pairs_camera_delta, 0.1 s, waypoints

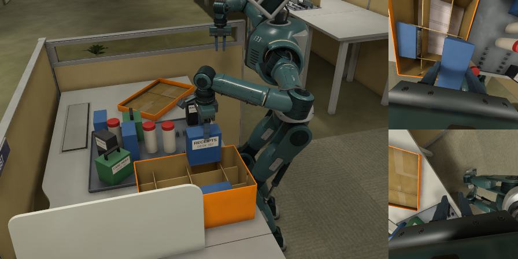R 136 -424 1848, 3 84 54, 100 0 -6, 26. L 34 1 1249, 0 80 60, -23 -59 78, 60. Base. Camera 949, -4 -85 -53

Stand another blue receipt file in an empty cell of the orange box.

R: position x=-1 y=+0 z=+0 rotation rx=+0.0 ry=-0.2 rz=-0.2 | L: position x=+3 y=+39 z=+25 rotation rx=+1.1 ry=+0.7 rz=-1.0 grip=-5 | base forward=+0 left=+0 turn_left=+0.0
